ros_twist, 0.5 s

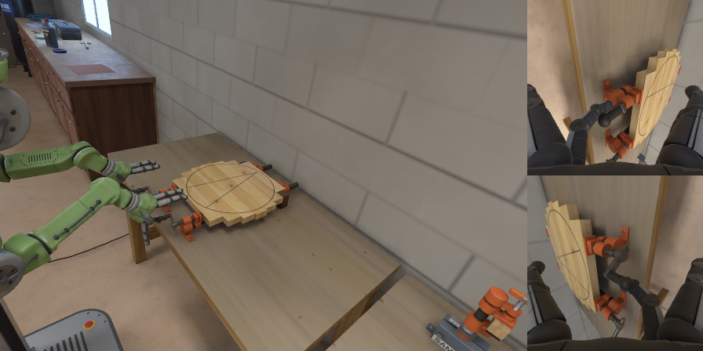R 448 -83 102, 71 1 -71, -71 -1 -71, 126, tips 18 -98 131, 18 104 128, -18 11 148, -18 -103 128. L 447 156 100, 70 0 -71, 71 0 70, 126, tips 19 98 131, 18 -107 125, -18 -11 148, -18 102 130. Base. Camera 137 -864 807, 59 62 -52, 77 -63 13

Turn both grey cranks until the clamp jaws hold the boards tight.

right_twist: {linear: {x: 0.003, y: -0.124, z: -0.010}, angular: {x: 0.00, y: 0.00, z: 0.00}}
right_gripper: {position: 0.126}
right_thumb: {thumb_x: 0.000, thumb_y: 0.000, thumb_z: 0.000}
right_index: {index_x: 0.000, index_y: 0.000, index_z: 0.000}
right_middle: {middle_x: 0.000, middle_y: 0.002, middle_z: 0.000}
right_ring: {ring_x: 0.000, ring_y: 0.000, ring_z: 0.000}
left_twist: {linear: {x: 0.002, y: -0.125, z: -0.004}, angular: {x: 0.00, y: 0.00, z: 0.00}}
left_gripper: {position: 0.126}
left_thumb: {thumb_x: 0.000, thumb_y: 0.000, thumb_z: 0.000}
left_index: {index_x: 0.000, index_y: 0.000, index_z: 0.000}
left_middle: {middle_x: 0.000, middle_y: -0.002, middle_z: 0.001}
left_ring: {ring_x: 0.000, ring_y: 0.000, ring_z: 0.000}
cmd_vel: {linear: {x: 0.000, y: 0.000}, angular: {z: 0.000}}
